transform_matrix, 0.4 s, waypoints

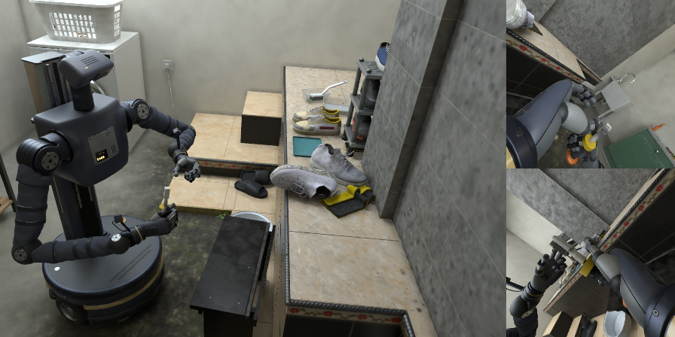R 421 -1 685, -17 98 14, 98 15 14, 0, tips 67 96 77, 22 48 90, 5 40 84, -11 40 79, -29 45 70. L 438 58 798, 26 -97 0, -97 -26 0, 30, tips 16 -24 124, 24 -69 125, 7 -70 125, -10 -41 66, -21 -39 59. Base. Camera 1162 -878 1564, -36 77 -53, 89 46 6
right matrix: -0.119 0.979 -0.168 0.421 -0.158 0.148 0.976 -0.001 0.980 0.143 0.137 0.685; gripper: 0.000; thumb: 0.067 0.096 0.077; index: 0.022 0.048 0.090; middle: 0.005 0.040 0.084; ring: -0.011 0.040 0.079; little: -0.029 0.045 0.070
left matrix: -0.005 -0.966 0.258 0.438 0.001 -0.258 -0.966 0.058 1.000 -0.004 0.002 0.798; gripper: 0.030; thumb: 0.016 -0.024 0.124; index: 0.024 -0.069 0.125; middle: 0.007 -0.070 0.125; ring: -0.010 -0.041 0.066; little: -0.021 -0.039 0.059
base: 0.000 0.000 0.000

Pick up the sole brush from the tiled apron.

right matrix: -0.193 0.980 -0.038 0.465 -0.223 -0.006 0.975 -0.002 0.955 0.197 0.220 0.692; thumb: 0.064 0.096 0.080; index: 0.022 0.047 0.086; middle: 0.005 0.040 0.077; ring: -0.011 0.040 0.074
left matrix: -0.004 -0.897 0.441 0.455 0.002 -0.441 -0.897 0.027 1.000 -0.003 0.003 0.769; thumb: 0.015 -0.024 0.125; index: 0.024 -0.069 0.126; middle: 0.007 -0.069 0.125; ring: -0.010 -0.040 0.066; little: -0.021 -0.039 0.060
